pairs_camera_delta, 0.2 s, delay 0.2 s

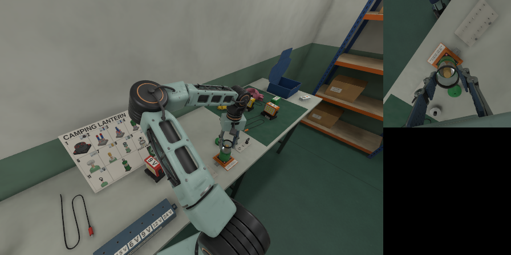R 182 87 754, 1 74 67, -100 5 -4, 53. Base. Camera 691, 0 -75 -66

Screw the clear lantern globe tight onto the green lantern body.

position x=+0 y=+2 z=+0 rotation rx=-0.2 ry=+14.9 rz=+13.1 grip=-6 | base forward=+0 left=+0 turn_left=+0.0
